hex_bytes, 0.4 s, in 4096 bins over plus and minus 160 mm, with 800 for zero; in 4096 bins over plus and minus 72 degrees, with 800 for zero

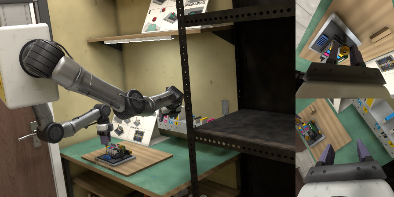R 57 432 1670, -19 71 68, 96 0 28, 62. L -291 572 1804, 0 100 0, 23 0 97, 34. Base. Camera 678, -2 20 98, 99 10 0

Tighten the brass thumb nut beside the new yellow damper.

8008008008008008005798068018078007FC4D6CF5800800800
